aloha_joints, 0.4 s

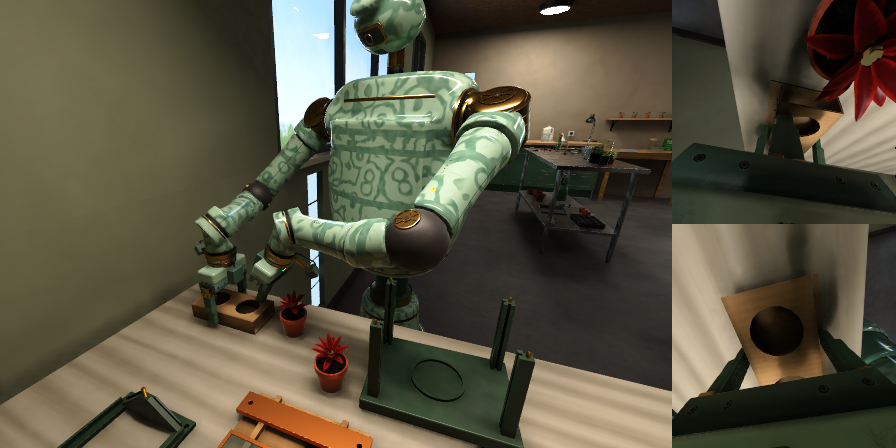R joints 37 29 -51 95 83 -117 -28, 426 -181 24, -1 0 -100, -92 -40 1, 94. L joints 63 6 -96 93 66 -71 47, 368 -119 54, 17 -39 -90, 92 40 1, 0. Torso joints 424. Base. Camera 682 460 461, -66 -68 -33, -71 70 0
[1.093, 0.108, -1.675, 1.623, 1.160, -1.238, 0.818, 0.00, 0.642, 0.511, -0.887, 1.652, 1.451, -2.050, -0.490, 0.86, 0.424, 0.000, 0.000, 0.000]

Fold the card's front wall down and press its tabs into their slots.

[1.090, 0.105, -1.679, 1.614, 1.164, -1.238, 0.815, 0.01, 0.639, 0.511, -0.878, 1.661, 1.455, -2.061, -0.483, 0.85, 0.424, 0.000, 0.000, 0.000]
